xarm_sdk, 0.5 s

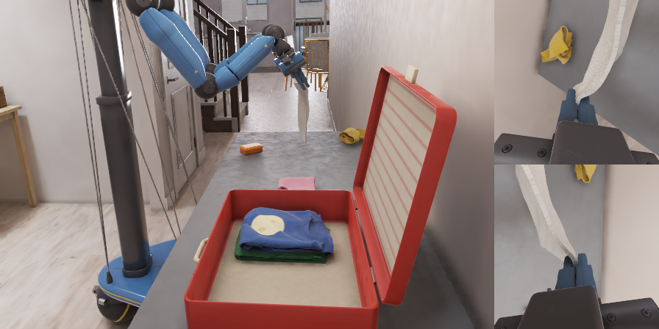R 648 -97 296, 50 0 -86, 86 1 50, 6. L 647 102 294, 50 0 -87, -87 -1 -50, 6. Base. Camera 383 -1822 574, 1 95 -32, 100 -3 -4
right.set_servo_cartesian([648.0, -96.9, 296.1, 149.9, 0.0, 90.4])
right.set_gripper_position(57)
left.set_servo_cartesian([646.6, 102.4, 294.2, -150.1, -0.2, -89.5])
left.set_gripper_position(52)
base.move(0.0, 0.0, 0.0)

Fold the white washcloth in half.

right.set_servo_cartesian([648.0, -97.8, 296.0, 149.9, -0.1, 90.4])
right.set_gripper_position(4)
left.set_servo_cartesian([646.5, 101.4, 294.3, -150.1, -0.2, -89.6])
left.set_gripper_position(0)
base.move(32.4, -118.9, -6.5)
